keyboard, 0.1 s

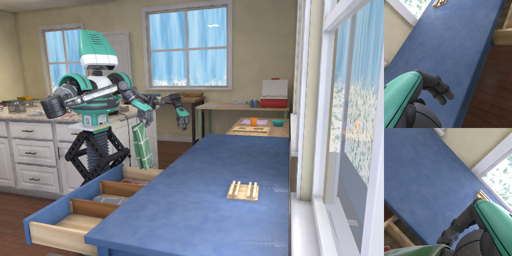R -241 272 1429, -1 100 1, 100 1 -9, 0, tips 12 32 125, 21 46 124, 8 47 125, -10 43 56, -22 42 51. L -79 380 1859, -1 100 0, -53 -1 85, 48, tips 15 -15 124, 24 -78 125, 7 -78 126, -10 -40 66, -21 -39 59. Base. Camera 1329, -1 20 98, 100 3 0

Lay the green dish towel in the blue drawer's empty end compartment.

L> x1 B -1 -23 -1.0
